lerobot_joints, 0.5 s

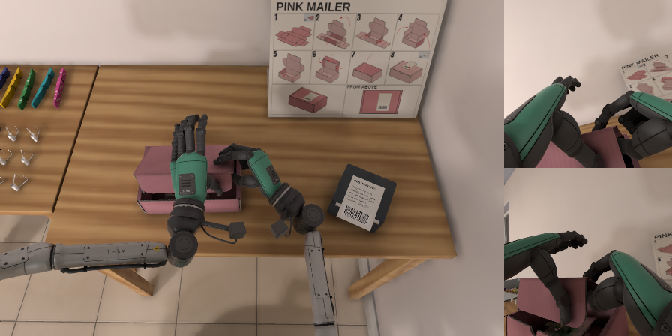R joints 23 12 -7 82 113 -43 -53, 600 -71 130, 28 91 -31, 71 2 71, 2, tips 15 38 123, 23 53 124, 8 56 124, -10 43 56, -22 42 51. L joints 81 19 -103 97 -22 -78 122, 611 -56 158, 78 -23 -58, -62 -18 -76, 96, tips 15 37 106, 21 -129 107, 4 -131 108, -13 -131 105, -30 -124 85. Torso joints 221. Base. Camera 228 -143 781, 49 0 -87, 0 -100 0
{"right_j1.pos": 23.0, "right_j2.pos": 12.2, "right_j3.pos": -7.0, "right_j4.pos": 82.1, "right_j5.pos": 113.1, "right_j6.pos": -43.3, "right_j7.pos": -53.2, "right_grip.pos": 2, "right_thumb_x.pos": 14.5, "right_thumb_y.pos": 37.6, "right_thumb_z.pos": 123.1, "right_index_x.pos": 22.5, "right_index_y.pos": 53.4, "right_index_z.pos": 124.4, "right_middle_x.pos": 8.0, "right_middle_y.pos": 55.6, "right_middle_z.pos": 123.6, "right_ring_x.pos": -10.3, "right_ring_y.pos": 43.1, "right_ring_z.pos": 56.0, "right_little_x.pos": -21.6, "right_little_y.pos": 42.2, "right_little_z.pos": 51.1, "left_j1.pos": 81.2, "left_j2.pos": 19.1, "left_j3.pos": -102.6, "left_j4.pos": 96.5, "left_j5.pos": -22.2, "left_j6.pos": -78.4, "left_j7.pos": 122.4, "left_grip.pos": 100, "left_thumb_x.pos": 15.0, "left_thumb_y.pos": 36.8, "left_thumb_z.pos": 105.6, "left_index_x.pos": 21.3, "left_index_y.pos": -129.5, "left_index_z.pos": 107.1, "left_middle_x.pos": 3.8, "left_middle_y.pos": -130.6, "left_middle_z.pos": 108.2, "left_ring_x.pos": -12.7, "left_ring_y.pos": -130.7, "left_ring_z.pos": 104.5, "left_little_x.pos": -30.3, "left_little_y.pos": -123.9, "left_little_z.pos": 84.9, "t1.pos": 221.3, "forward.pos": 0.0, "left.pos": 0.0, "turn_left.pos": 0.0}

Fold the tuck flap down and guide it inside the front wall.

{"right_j1.pos": 22.5, "right_j2.pos": 10.8, "right_j3.pos": -6.2, "right_j4.pos": 77.9, "right_j5.pos": 119.5, "right_j6.pos": -46.8, "right_j7.pos": -64.5, "right_grip.pos": 0, "right_thumb_x.pos": 25.2, "right_thumb_y.pos": 64.7, "right_thumb_z.pos": 109.4, "right_index_x.pos": 20.9, "right_index_y.pos": 44.1, "right_index_z.pos": 120.4, "right_middle_x.pos": 5.1, "right_middle_y.pos": 36.8, "right_middle_z.pos": 112.7, "right_ring_x.pos": -10.8, "right_ring_y.pos": 43.4, "right_ring_z.pos": 56.0, "right_little_x.pos": -21.2, "right_little_y.pos": 42.2, "right_little_z.pos": 51.2, "left_j1.pos": 79.6, "left_j2.pos": 19.5, "left_j3.pos": -104.8, "left_j4.pos": 99.4, "left_j5.pos": -27.6, "left_j6.pos": -83.5, "left_j7.pos": 124.0, "left_grip.pos": 100, "left_thumb_x.pos": 14.2, "left_thumb_y.pos": 33.9, "left_thumb_z.pos": 108.4, "left_index_x.pos": 20.6, "left_index_y.pos": -129.3, "left_index_z.pos": 106.9, "left_middle_x.pos": 3.8, "left_middle_y.pos": -129.7, "left_middle_z.pos": 108.1, "left_ring_x.pos": -12.4, "left_ring_y.pos": -130.1, "left_ring_z.pos": 104.3, "left_little_x.pos": -30.6, "left_little_y.pos": -124.8, "left_little_z.pos": 83.3, "t1.pos": 220.9, "forward.pos": -0.1, "left.pos": 0.0, "turn_left.pos": 0.0}
